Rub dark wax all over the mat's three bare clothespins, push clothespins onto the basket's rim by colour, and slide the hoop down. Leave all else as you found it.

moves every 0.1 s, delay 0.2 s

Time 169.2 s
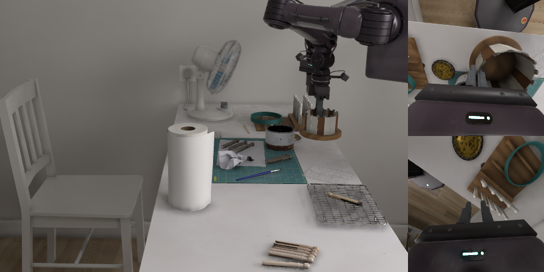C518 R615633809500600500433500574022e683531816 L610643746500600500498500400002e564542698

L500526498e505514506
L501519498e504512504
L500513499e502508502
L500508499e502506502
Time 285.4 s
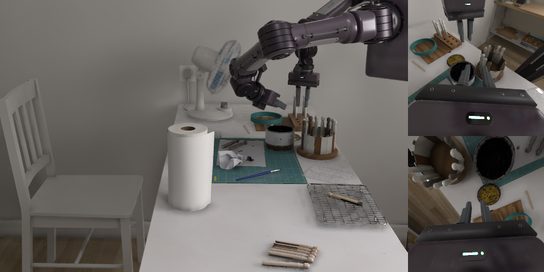C518 R598636767499600500408499539021e652532805 L573627734570548553561500421026e553554632

R507500553500523500500
R507500553500523500500e518501508
R506499553500523500500
R506498553500523500500
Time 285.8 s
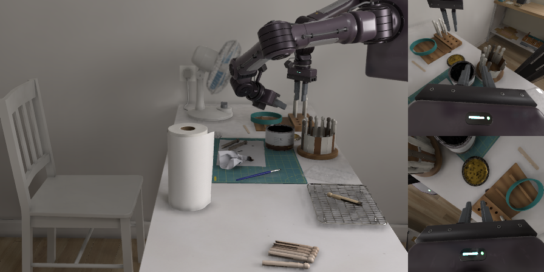C518 R601637794499600500431500572021e664533812 L573627734570548553561500421026e553554632

R507499552500523500500
R506500552501523500500
R506499548500520500500
R505499541500518500500
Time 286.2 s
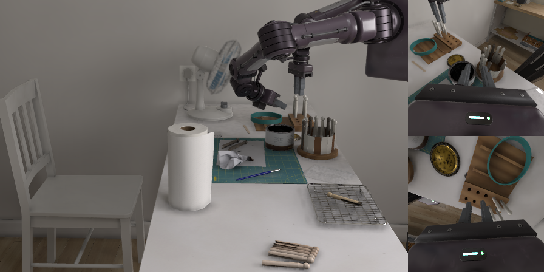C518 R603636818499600500461500592021e671535814 L573627734570548553561500421026e553554632

R503499529501513500500
R502499517501508500500
R501499507
R501499502
